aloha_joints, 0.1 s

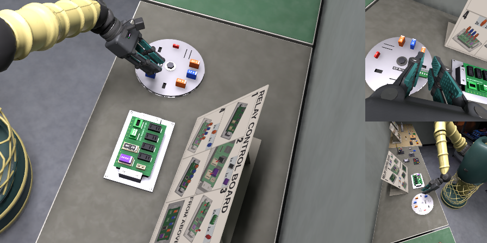R joints 132 11 46 115 67 63 123, 765 18 99, 73 -18 -66, -24 -97 0, 20. Torso joints 531. Camera 765 -838 1296, 6 49 -87, 100 2 8
[2.307, 0.185, 0.807, 2.012, 1.162, 1.097, 2.149, 0.18, 0.531]

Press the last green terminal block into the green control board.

[2.337, 0.267, 0.767, 2.080, 1.122, 1.085, 2.142, 0.07, 0.531]
